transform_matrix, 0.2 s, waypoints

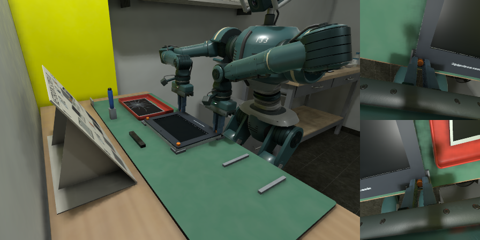R 352 -133 44, 0 0 -100, 7 -100 0, 12. L 332 110 45, 0 0 -100, 8 -100 0, 12. Base. Camera 793 647 392, -44 -80 -41, -88 48 2
right matrix: 0.998 0.071 -0.003 0.352 0.071 -0.998 0.000 -0.133 -0.003 0.000 -1.000 0.044; gripper: 0.012
left matrix: 0.997 0.077 -0.002 0.332 0.077 -0.997 -0.002 0.110 -0.002 0.002 -1.000 0.045; gripper: 0.012
base: 0.000 0.000 0.000

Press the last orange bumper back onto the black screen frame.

right matrix: 0.998 0.070 -0.004 0.352 0.070 -0.998 0.000 -0.134 -0.004 -0.001 -1.000 0.042; gripper: 0.000
left matrix: 0.997 0.077 -0.002 0.332 0.077 -0.997 -0.002 0.110 -0.002 0.002 -1.000 0.042; gripper: 0.000
